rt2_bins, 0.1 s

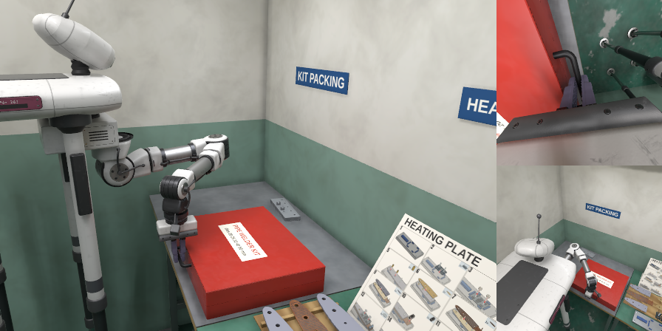R 344 -277 63, 1 -1 -100, -99 17 -2, 10. Base. Camera -6 -1250 676, 49 82 -30, 86 -51 1

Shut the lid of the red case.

0 128 128 128 128 128 128 197 128 128 128
